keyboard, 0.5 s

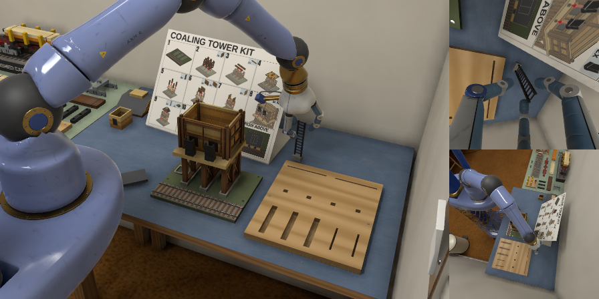R 207 635 1051, 20 94 28, 57 -35 74, 42, tips 0 -29 147, 25 14 147, -25 15 147. Base. Camera 733, 1 56 83, 100 -1 0

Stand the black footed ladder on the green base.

> x17 thumb 0 9 0 index -7 -4 0 middle 9 -5 0
